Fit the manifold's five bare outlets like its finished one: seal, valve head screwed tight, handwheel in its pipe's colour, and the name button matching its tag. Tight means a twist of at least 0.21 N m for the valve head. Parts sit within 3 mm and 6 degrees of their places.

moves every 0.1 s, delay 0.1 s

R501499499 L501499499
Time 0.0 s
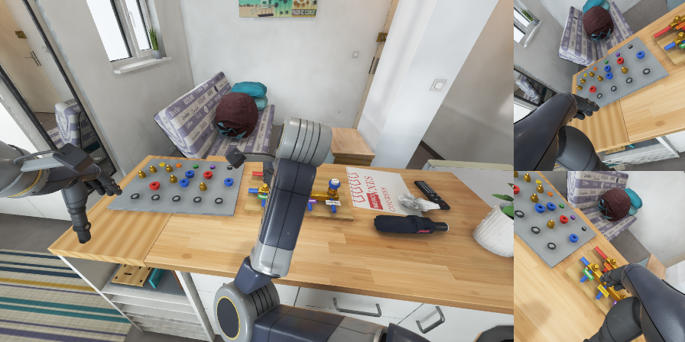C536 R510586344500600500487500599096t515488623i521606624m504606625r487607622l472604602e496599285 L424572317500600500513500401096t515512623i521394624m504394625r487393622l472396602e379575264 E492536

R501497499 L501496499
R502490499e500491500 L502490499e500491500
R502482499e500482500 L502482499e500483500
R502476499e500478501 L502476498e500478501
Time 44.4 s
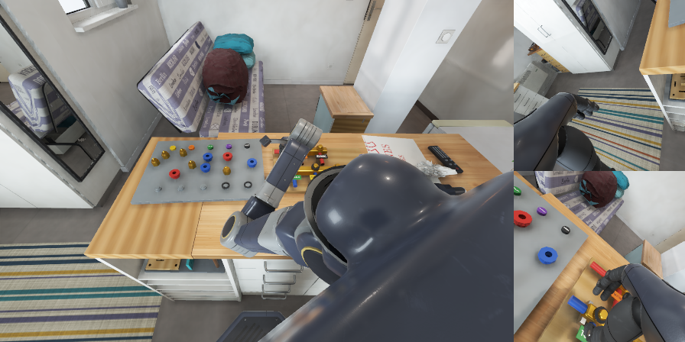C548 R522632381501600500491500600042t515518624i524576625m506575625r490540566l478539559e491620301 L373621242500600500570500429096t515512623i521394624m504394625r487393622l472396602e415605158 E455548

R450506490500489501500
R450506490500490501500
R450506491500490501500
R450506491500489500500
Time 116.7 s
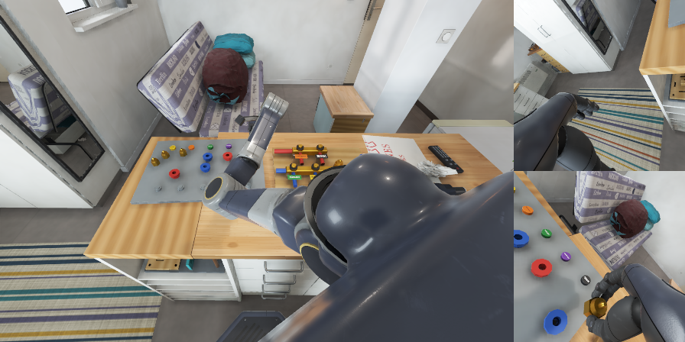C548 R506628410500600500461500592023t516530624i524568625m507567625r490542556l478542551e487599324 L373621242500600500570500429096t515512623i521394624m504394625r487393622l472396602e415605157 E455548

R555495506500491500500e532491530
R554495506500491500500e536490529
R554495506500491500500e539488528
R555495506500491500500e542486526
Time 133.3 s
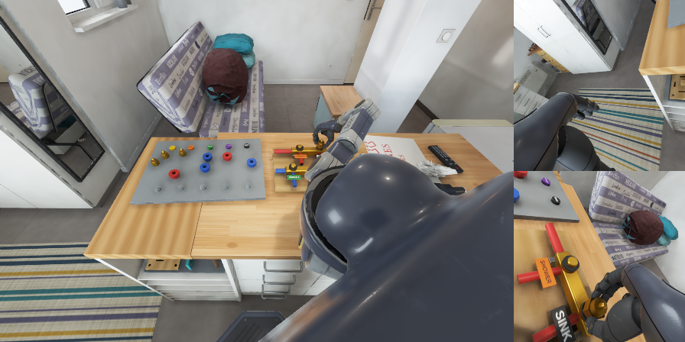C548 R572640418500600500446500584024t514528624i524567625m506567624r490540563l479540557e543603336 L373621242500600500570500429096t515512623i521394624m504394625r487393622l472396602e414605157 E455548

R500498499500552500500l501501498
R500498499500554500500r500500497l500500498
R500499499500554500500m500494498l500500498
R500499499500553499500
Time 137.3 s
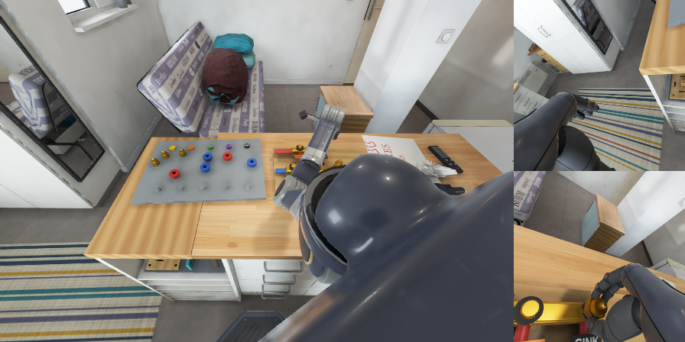C548 R572640417499600500563501578023t515528624i524566625m506566625r490542558l478541553e524612330 L373621242500600500570500429096t515512623i521394624m504394625r487393622l472396602e414605157 E455548

R501499499499553499500t502509498i499496499m500496499r500501498l500500499
R501499499499551499500t502506498i499498499m500498499
R501499499500537499500t501504499m500499499r500500501l501499501
R502498499500521499500t501503500i499498500m500499500
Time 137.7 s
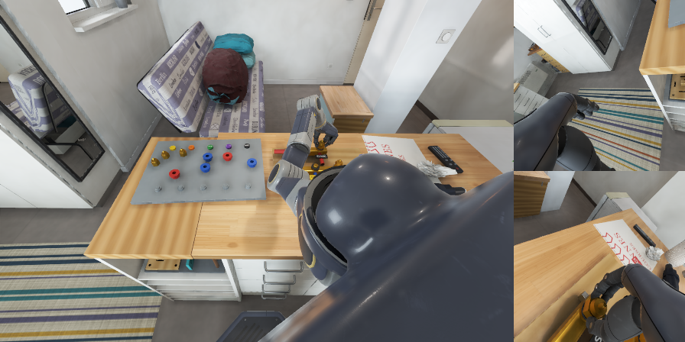C548 R572640418500600500599500513024t515528624i524566625m506566625r490543556l478542552e523600339 L373621242500600500570500429096t515512623i521394624m504394625r487393622l472396602e415605157 E455548

R501498499500505500500t500502500i500499500r500500501l500500501
R501498499500491500500t500501500i500501500m500501500r500500499l499501499
R500500499500472501500t501500500i501503500m500502500
R500500499500456501500t500498499i500504500m500504500
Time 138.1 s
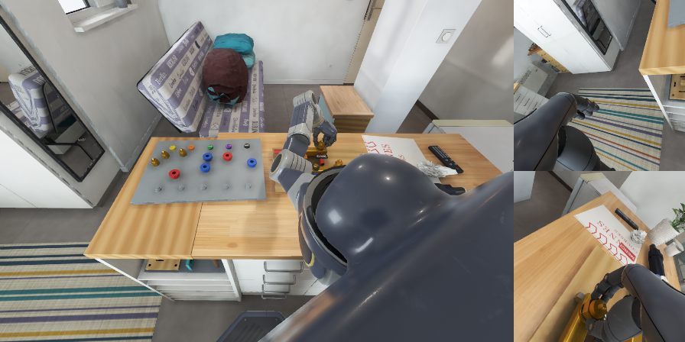C548 R572640418500600500599500514026t515526625i524567625m506567625r490542557l478542552e523603337 L373621242500600500570500429096t515512623i521394624m504394625r487393622l472396602e415605157 E455548

R501499498500449500500t500497499i500505500m500505500
R501499498500448499500t500496500m500503500r500499502l501498502e512524480
R501499499501448500500m500502500r500497504l501499503
R500500499501447501500r500498506l501498505
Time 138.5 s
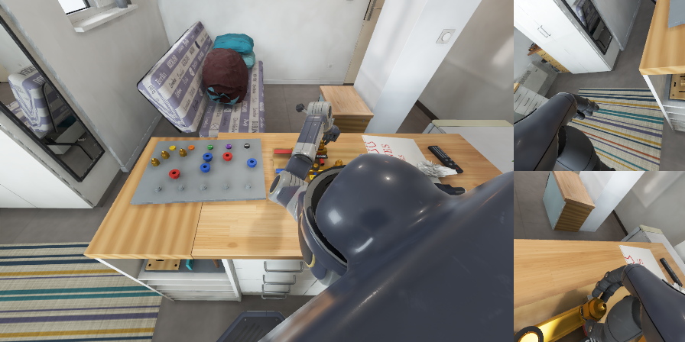C548 R572640417500600499562501578034t515522624i524572625m506571625r490542558l478541553e526613329 L373621242500600500570500429096t515512623i521394624m504394625r487393622l472396602e415605157 E455548

R500500499500447501500r500500504l501499503
R500499500500446501500t500502500i500499500m500499500r500500505l501499505
R501499500501445501500t500507500i500495500m500495500r500500504
R501499499501445501500
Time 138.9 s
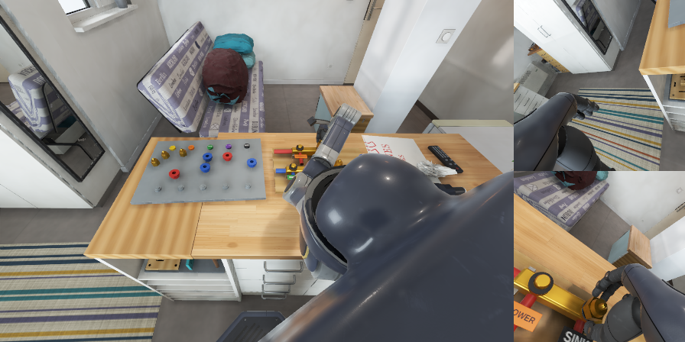C548 R572640418501600499485501599034t515522625i524572625m506571625r490540564l479539558e539608333 L373621242500600500570500429096t515512623i521394624m504394625r487393622l472396602e414605157 E455548

R500498499501456501500t500502500i500498500m500498500
R500498498501473501500t500505498i499498499m500498499r500500499
R500498498500490501500t500511497i499496499m500496499r500500497l500500498
R500498499500505501500t501517495i499493498m500493497
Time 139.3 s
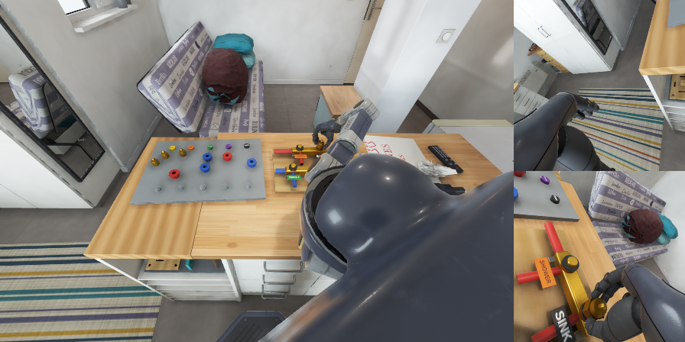C548 R572640418501600500436500577026t516527624i524568625m506567625r490540566l479539560e549598337 L373621242500600500570500429096t515512623i521394624m504394625r487393622l472396602e414605157 E455548

R499498499500522500500r500500497l501500497
R499499499500540500500t501516495i499492498m500493497r500500497
R499499499500550500500t502516496r500500497l501501497
R500498499500554500500r500500497
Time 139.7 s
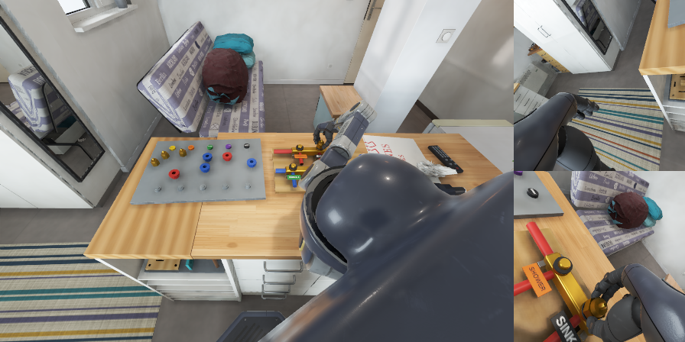C548 R572641417500600499473501596023t515529624i524566625m506566624r490540562l479539556e538610332 L373621242500600500570500429096t515512623i521394624m504394625r487393622l472396602e414605157 E455548

R500498499501555500500r500500497l500500498
R500498500501554499500m500493498l500500498
R501498500500553499500t503514496i499494498m500494498r500501497l500500498
R501498500500553500500t503513497i499494499l500501498
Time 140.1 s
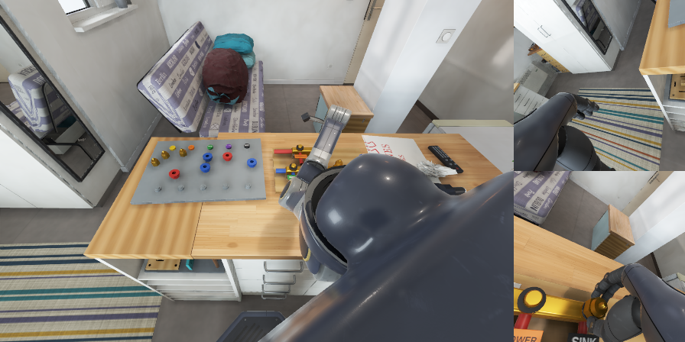C548 R572641417500600500552501586023t514529624i524566625m506567624r491540559l479540553e527613329 L373621242500600500570500429096t515512623i521394624m504394625r487393622l472396602e414605157 E455548

R501499500500553500500t503511497i499495499m500495499
R501499500500553499500r499501499l500501499
R501498499500548499500t502510497i499496499m500496499l500501499
R501498499500533498500t502509498r499502499
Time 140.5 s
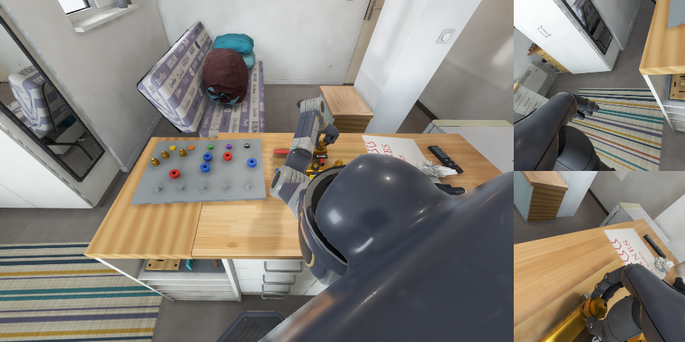C548 R572641418499600500597501524023t515528624i524566625m506567625r490541557l479541552e524602338 L373621242500600500570500429096t515512623i521394624m504394625r487393622l472396602e415605157 E455548

R502498499500516499500t501506498i499498499m500498499r500501500
R502498499500501500500t500502500i500499500m500499500r500499500
R501498499500486500500t500499500i500501500m500501500l500499501
R501499499500466500500t500499500i500503500m500503500
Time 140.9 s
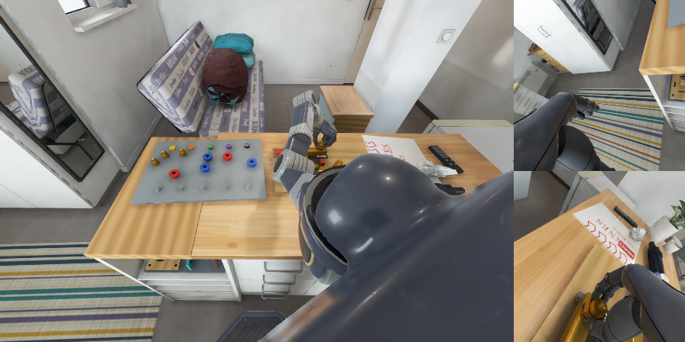C548 R572640418500600500600500507025t514526624i524566625m506567625r490541556l478542551e525601338 L373621242500600500570500429096t515512623i521394624m504394625r487393622l472396602e415605157 E455548

R500500498500451500500t500498500i500504500m500504500
R500499498500447500500t500498500i500504500
R501499499500447500500t500497500i500502500m500502500r500500501
R501500499500448500500m500501500r500500503l501500502
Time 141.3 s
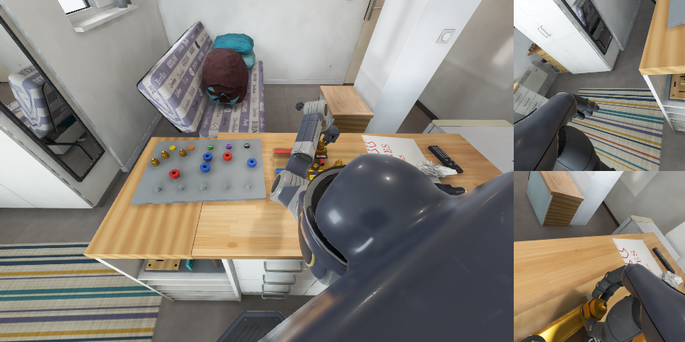C548 R572640418500600499571501571032t515524624i524571625m506571625r490541556l478541552e526613329 L373621242500600500570500429096t515512623i521394624m504394625r487393622l472396602e415605157 E455548

R501500499501448500500i500501500m500501500l501499505
R501499499501446501500r500499506
R500499499500445501500t500505500i500497500m500496500r500500507l500499506
R500499500500445501500r500500506
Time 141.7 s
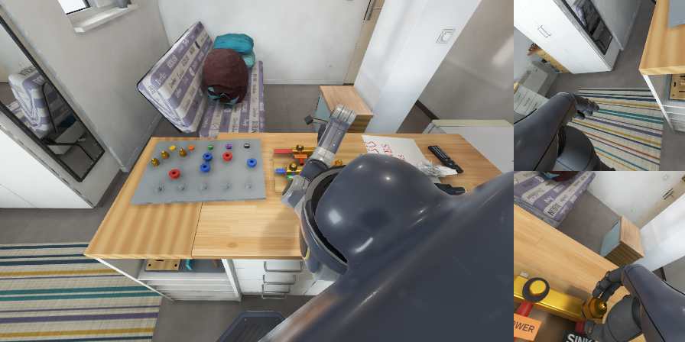C548 R572640418501600499498501600034t515522624i524572625m506571625r490540562l479540556e537610331 L373621242500600500570500429096t515512623i521394624m504394625r487393622l472396602e414605157 E455548

R501499499501448501500i500496500m500495500
R501498498501462501500t500501500i500501500m500501500r500500501
R500498498500480501500t501505499i500499500m500499500r500500499l501500499
R499499499500497501500t501511497i499496499m500496498r500500497l501500497
